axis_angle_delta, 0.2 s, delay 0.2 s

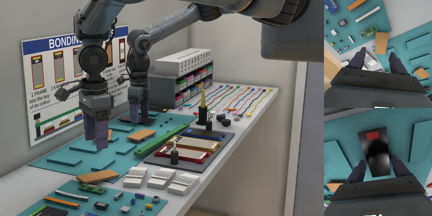R 582 -159 18, -1 0 -100, 2 -100 0, 74. L 442 341 112, -1 0 -100, 82 -57 0, 67. Base. Camera -133 1186 476, 40 -87 -27, -91 -42 0

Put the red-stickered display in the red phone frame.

right position: 0.1 0.0 -0.2; rotation: -0.02 -1.00 0.05 0.1; gripper: 5.9
left position: 0.0 0.0 0.0
base: 0.0 0.0 0.0
